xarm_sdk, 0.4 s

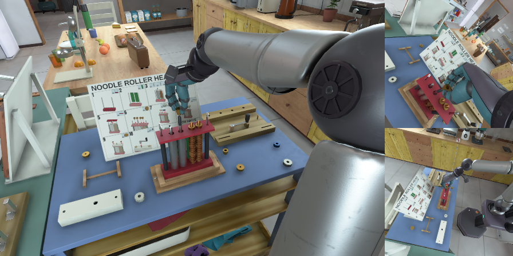R 591 -21 283, 4 2 -100, 91 41 5, 14, tips 15 30 124, 21 59 125, 4 59 125, -13 53 122, -27 55 109. Base. Camera 42 121 645, 75 -25 -61, -34 -94 -3
arm.set_servo_cartesian([591.3, -21.1, 283.3, 177.3, -0.1, 114.1])
arm.set_gripper_position(123)
arm.move_thumb(15.0, 30.1, 124.3)
arm.move_index(20.9, 59.2, 125.2)
arm.move_middle(4.1, 58.9, 125.4)
arm.move_ring(-12.8, 53.2, 121.9)
arm.move_little(-27.3, 55.3, 109.4)
base.move(0.0, 0.0, 0.0)

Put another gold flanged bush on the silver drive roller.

arm.set_servo_cartesian([592.7, -21.3, 276.7, 177.7, 0.5, 114.1])
arm.set_gripper_position(1)
arm.move_thumb(16.0, 41.2, 121.2)
arm.move_index(20.4, 53.0, 123.2)
arm.move_middle(3.8, 54.5, 123.5)
arm.move_ring(-12.8, 54.0, 121.9)
arm.move_little(-27.2, 55.7, 109.4)
base.move(0.0, -0.1, 0.0)
